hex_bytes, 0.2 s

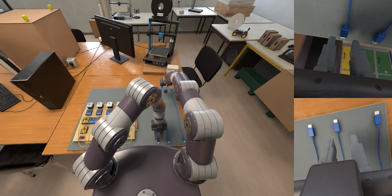R 151 649 649, -1 89 45, 100 0 3, 29. L 76 700 221, 2 87 -49, 100 -1 3, 28. Base. Camera 762, 0 79 62, 100 0 0

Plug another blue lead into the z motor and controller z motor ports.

800800800800800800B1B8357FE8447FA6C7808B36800800800
